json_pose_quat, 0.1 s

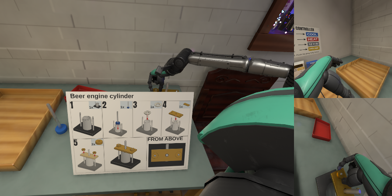R 472 -467 143, -2 -1 -100, 100 -2 -2, 5, tips -1 32 124, 31 60 125, 7 44 69, -10 41 62, -22 41 56. L 485 249 204, 61 -41 -67, -78 -48 -41, 96, tips 15 12 123, 21 -106 124, 4 -106 125, -13 -107 122, -28 -104 102. Base. Head -41 37. Camera 107 -57 555, 54 -53 -66, -65 -75 6
{"right": {"position": [0.472, -0.467, 0.143], "rotation": [0.004, -0.712, -0.702, 0.008], "gripper": 0.005, "thumb": [-0.001, 0.032, 0.124], "index": [0.031, 0.060, 0.125], "middle": [0.007, 0.044, 0.069], "ring": [-0.010, 0.041, 0.062], "little": [-0.022, 0.041, 0.056]}, "left": {"position": [0.485, 0.249, 0.204], "rotation": [0.001, 0.759, -0.511, 0.404], "gripper": 0.096, "thumb": [0.015, 0.012, 0.123], "index": [0.021, -0.106, 0.124], "middle": [0.004, -0.106, 0.125], "ring": [-0.013, -0.107, 0.122], "little": [-0.028, -0.104, 0.102]}, "base": [0.000, 0.000, 0.000], "head": [-0.717, 0.644]}

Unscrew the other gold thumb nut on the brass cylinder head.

{"right": {"position": [0.473, -0.467, 0.142], "gripper": 0.013, "thumb": [0.005, 0.025, 0.124], "index": [0.025, 0.067, 0.125], "ring": [-0.010, 0.041, 0.063], "little": [-0.021, 0.041, 0.056]}}
